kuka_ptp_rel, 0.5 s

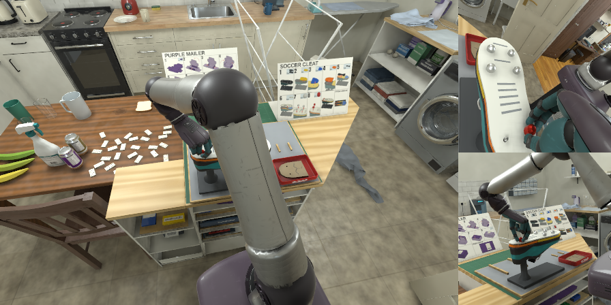R joints -14 38 5 76 -15 101 162, 494 73 230, 0 0 -100, -79 -62 0, 10, tips 15 34 125, 24 60 126, 6 58 125, -10 43 56, -22 42 51. Torso joints 767. Base. Camera 17 130 770, 62 -21 -76, -31 -95 0

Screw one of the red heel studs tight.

PTP_REL {A1 -1.51, A2 -2.72, A3 1.70, A4 4.47, A5 -7.76, A6 -4.50, A7 -10.40}
GRIP(19.5)
SET_thumb({thumb_x -2.4, thumb_y -13.0, thumb_z 2.3})
SET_index({index_x 1.4, index_y 10.8, index_z 0.8})
SET_middle({middle_x 0.0, middle_y 7.4, middle_z 0.6})
